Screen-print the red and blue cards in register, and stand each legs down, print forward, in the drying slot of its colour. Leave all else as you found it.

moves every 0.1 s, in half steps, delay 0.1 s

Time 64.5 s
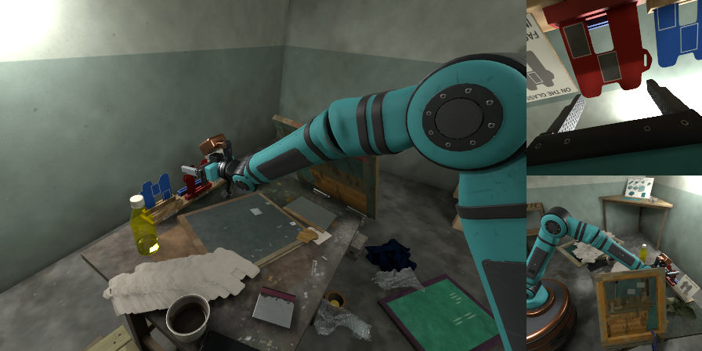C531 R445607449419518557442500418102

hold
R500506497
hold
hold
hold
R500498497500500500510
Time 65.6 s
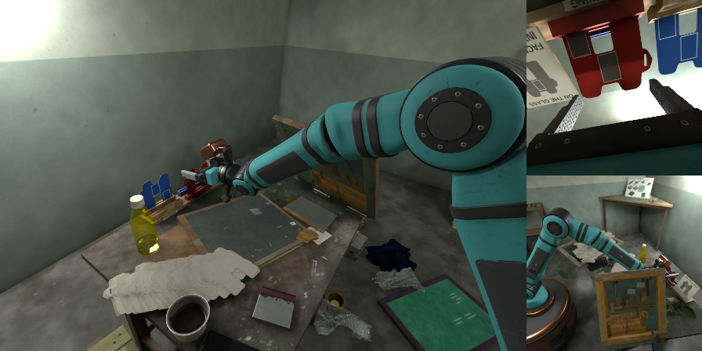C531 R445609449419517557442500418110

R535480456
R524478427
R489488405501500502500
R445500394502500503500
R409510395
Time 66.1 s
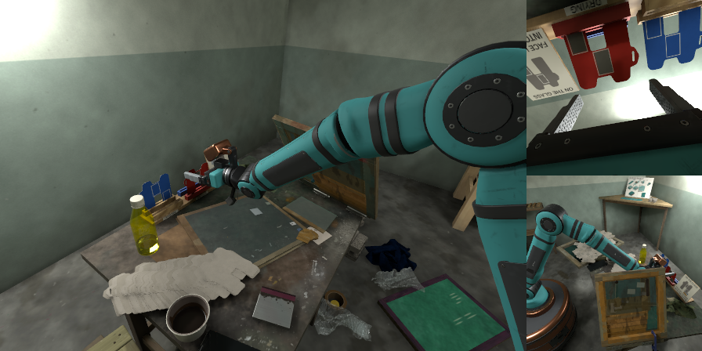C531 R448607439419517557442500418110

R390516399502500503500
R395514410502500503500
R414512424
R440508447
hold
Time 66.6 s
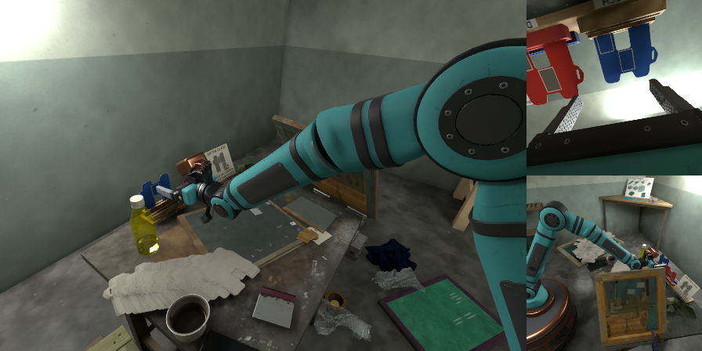C531 R429610421419514557442500418110

R485500486
hold
hold
hold
hold
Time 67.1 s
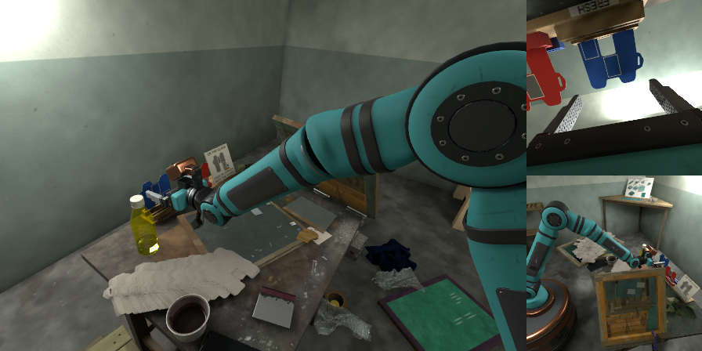C531 R427610419419514557442500418110

hold
hold
R503496500
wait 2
R487500509
R469502519
R453506531
R445506536
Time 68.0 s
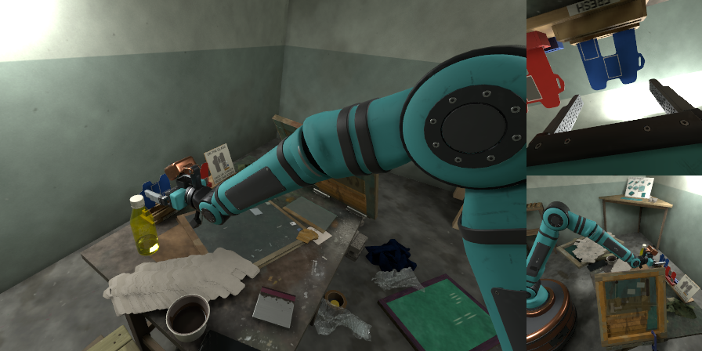C531 R424611422419514557442500418110

R448506534
R457504530
R472500520
R485500510
hold
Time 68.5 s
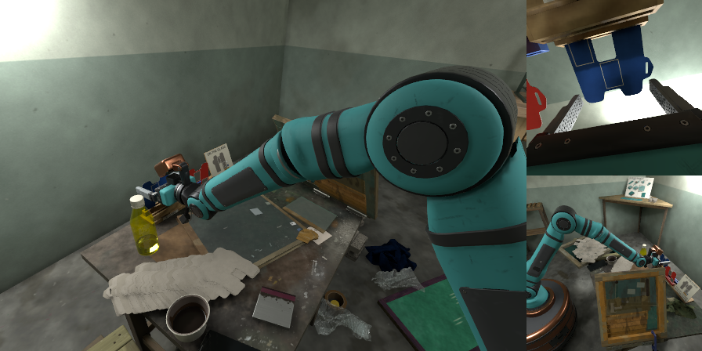C531 R416612427419514557442500418110

hold
hold
R500496500502500499496
hold
R502496499500500500496
hold
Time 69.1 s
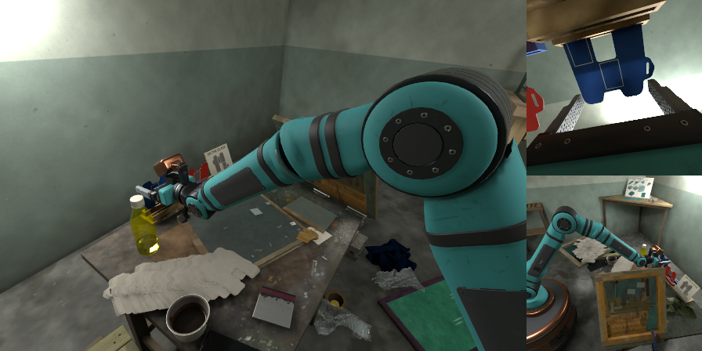C531 R416612427419514557442500418103

R502498499500500500496
hold
R502494499
R500474500
R502450499
R505424497498502497500
R517414490492506489500
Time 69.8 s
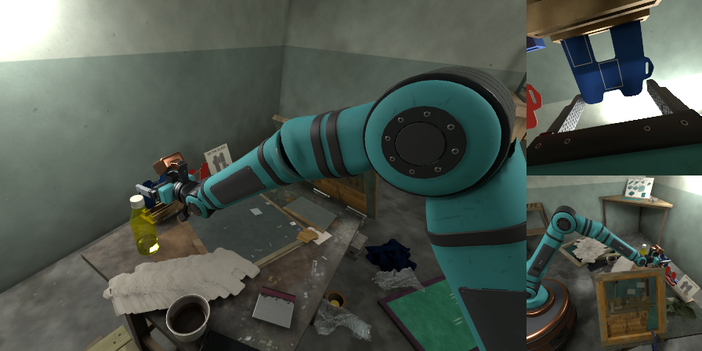C531 R416607427419515557442500418102

R555436474481512469500
R596468456468518449500
R637502439459522434500
R660526432451524427500
R673540437449524425500
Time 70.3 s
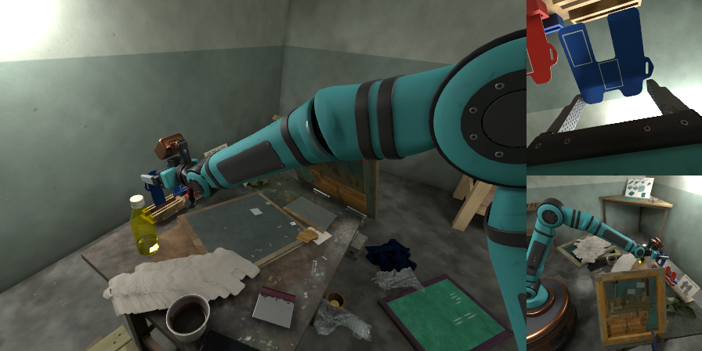C531 R432601420434546559435504424102

R679550444447526427500
R682558457448524428500
R683564467447524432500
R681572478445520439500
R675576486444520446500
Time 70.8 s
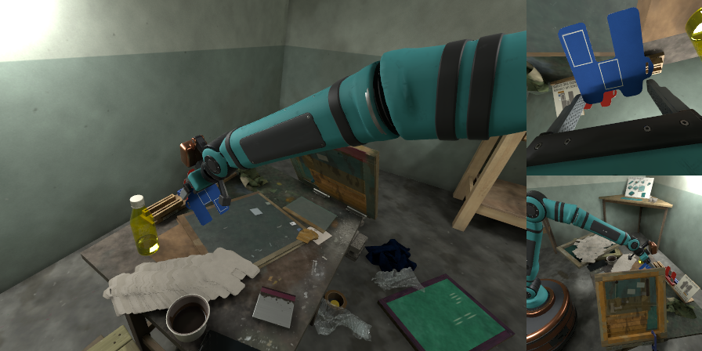C531 R462611413467582547428510432102

R671582496442518454500
R663586502441518460500
R654588513441518467500
R640586518446518474500
R614572519453516482500
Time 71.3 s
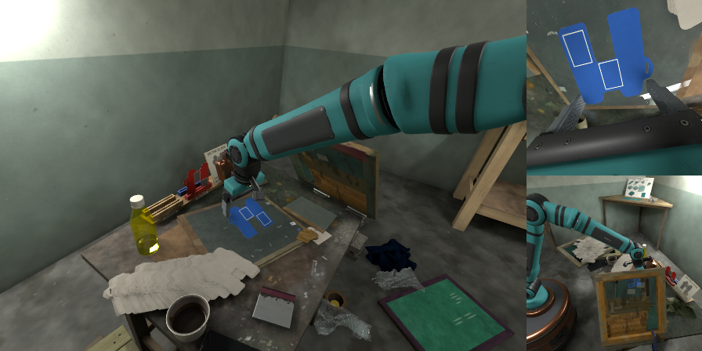C531 R492626412496599516423507437102

R586556517464512487500
R551534512478508493500
hold
R512506501
hold
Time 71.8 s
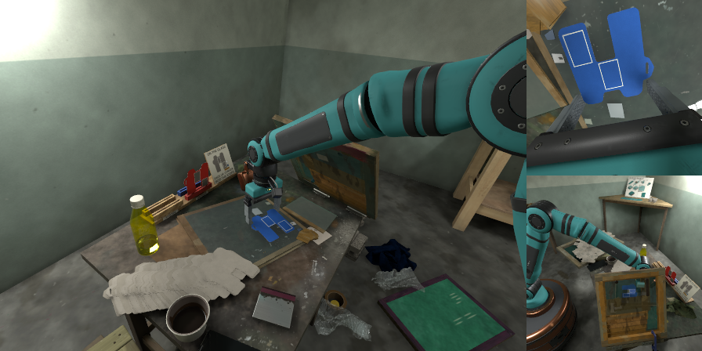C531 R505635415503600496419500442102

hold
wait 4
R498498499
hold
hold
R505506496
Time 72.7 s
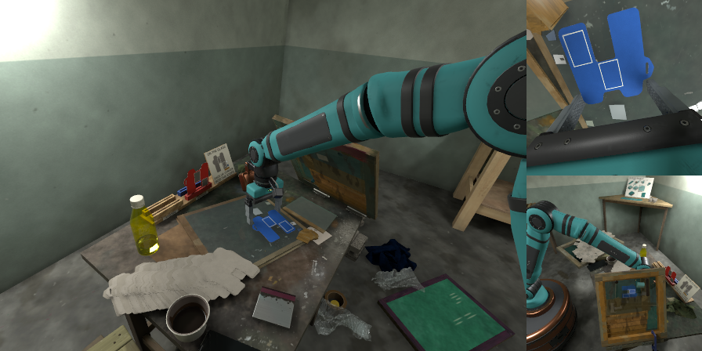C531 R505636415503600496419500442102

R512514494
R516518494
R515514496
hold
R505502496
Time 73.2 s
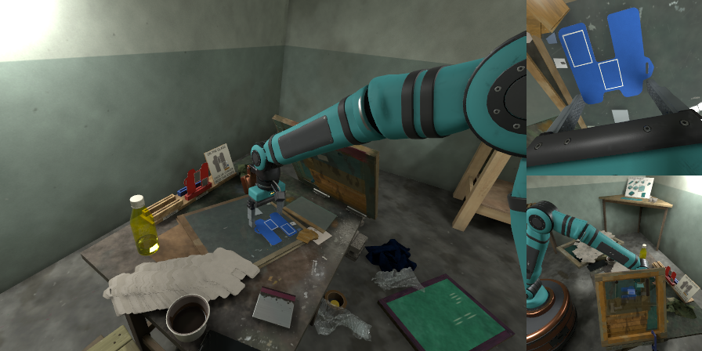C531 R508638415503600496419500442102

hold
hold
hold
R501498498500500500510
hold
hold
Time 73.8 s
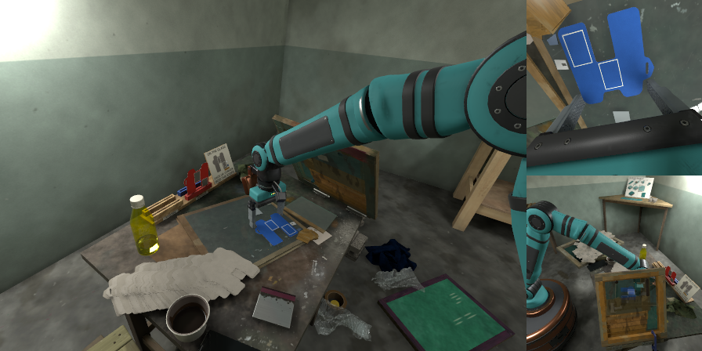C531 R508639415503600496419500442110

hold
R501494498
R500472497
R502442494500500500496
R511404478
R519374460500498500500
R528356444500496503496
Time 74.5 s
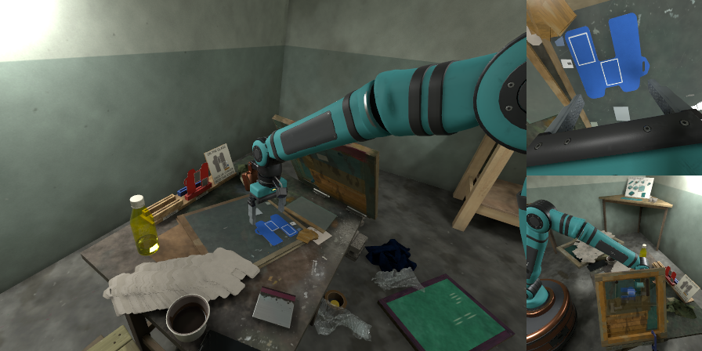C531 R508631413503600496419500442106

R532346434
R534346429500494503496
R536344427500494503500
R536346427500494503496
R537344428500494503500
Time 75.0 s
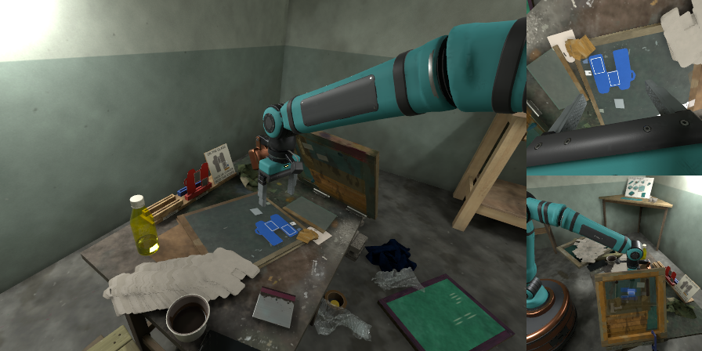C531 R515600400501600497421499439094

R538344428499494504496
R541346431499490507500
R553348440500476513496
R568356452501460524500
R583372471501438535496
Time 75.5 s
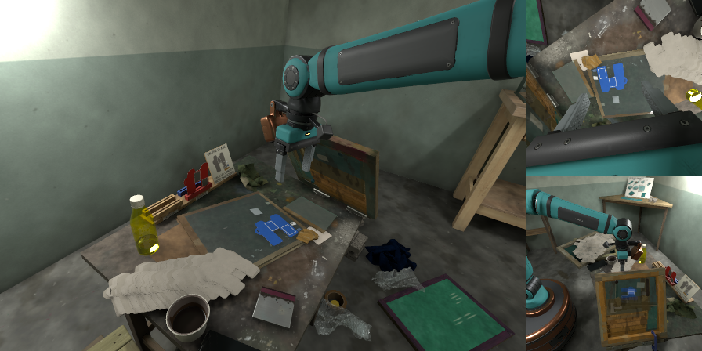C531 R522575389497600497426495433086

R594394488504422545500
R599418505504410553496
R602436515506406557500
R603446521507404558496
R603450523508402559500
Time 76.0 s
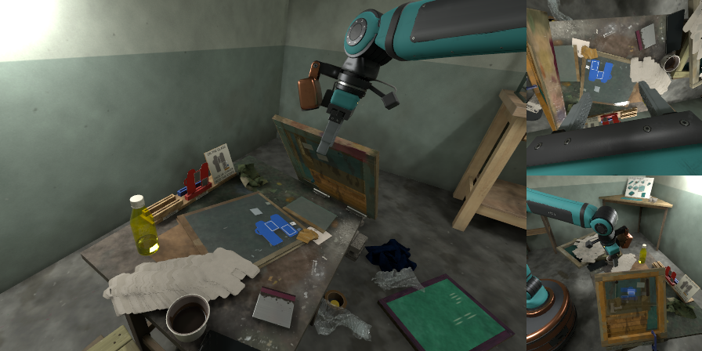C531 R539557388470595490471481406074

R604454523506402560496
R607464525505402560500
R613492528505406558496
R616528533503412556500
R610568537503426547496
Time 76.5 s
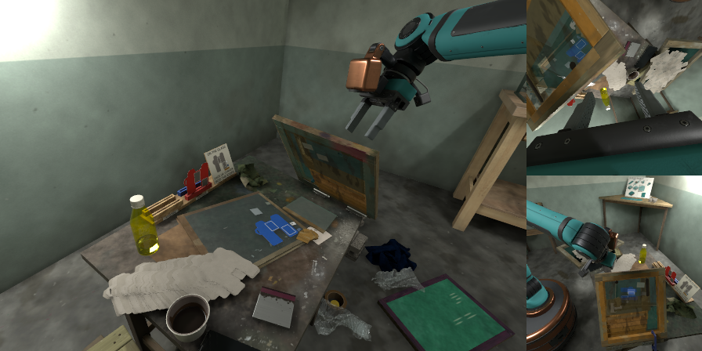C531 R559551393449580468538487408066

R596598535501440538500
R566610519500458526500
R531608498500472517500
R501588480
R483566471
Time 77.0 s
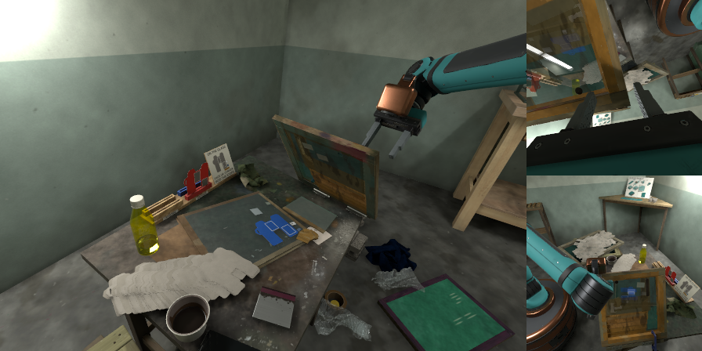C531 R573570398446568451568500426062

R481540477500496500500
hold
hold
hold
hold
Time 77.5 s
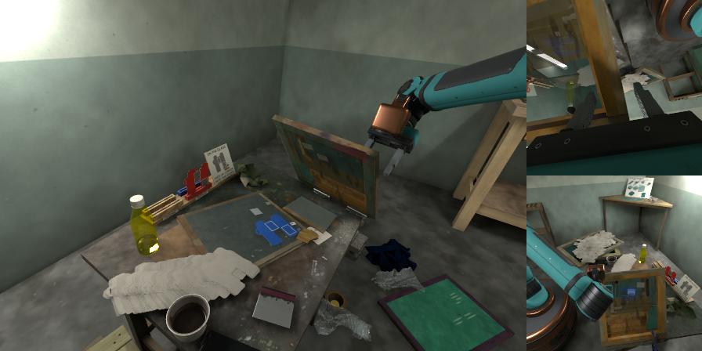C531 R571575395447568450569500428062

hold
R500498497500500500460
hold
hold
hold
hold
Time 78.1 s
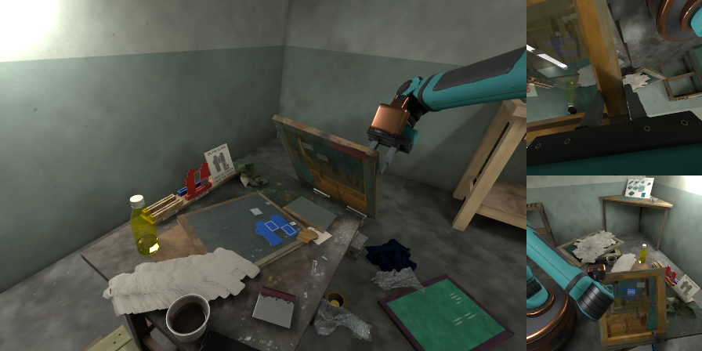C531 R570575395447568450569500428034

hold
R494506489503500497500
R482518475510500490500
R464538457518500481500
R446560441526500472500
R436578431533500465500
R433592428536500462500
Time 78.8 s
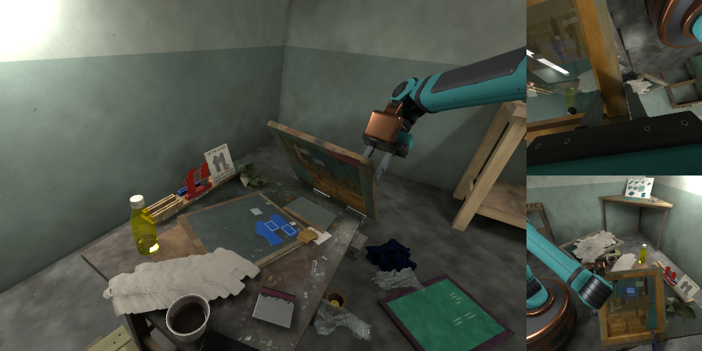C531 R563583389456579458569500428034

R435600429537500461500
R438606435537500461500
R442612439537500461500
R448616445537500461500
R454622450536500462500
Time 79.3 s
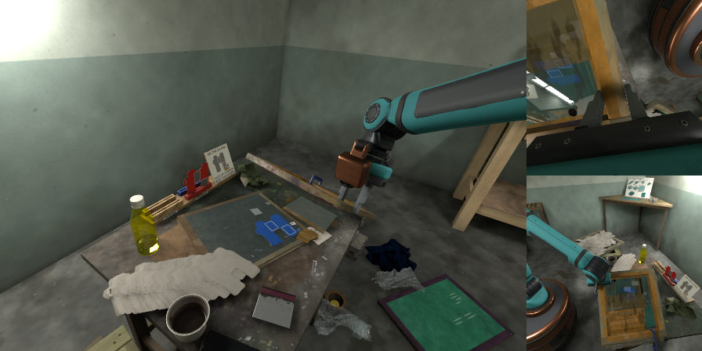C531 R553601379477595478569500428034

R461624457536500462500
R468628464536500462500
R474630469536500462500
R480620475532500467500
R485598481526500473500
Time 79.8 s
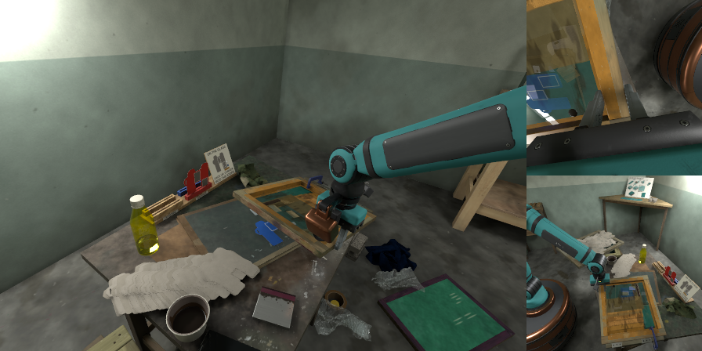C531 R546628372504600504569500428034

R491570486518500481500
hold
hold
hold
hold
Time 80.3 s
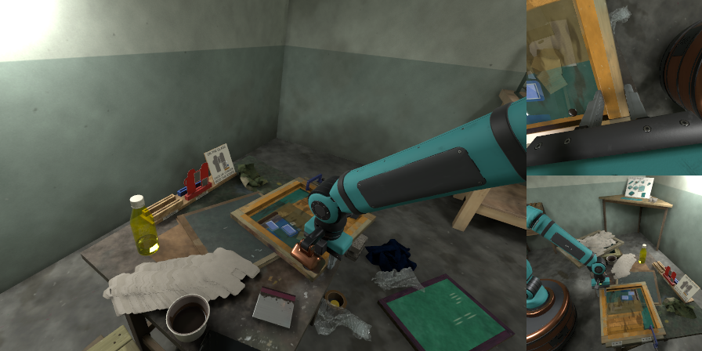C531 R546637372513598512569500428034

hold
R497498492499500501528
hold
hold
hold
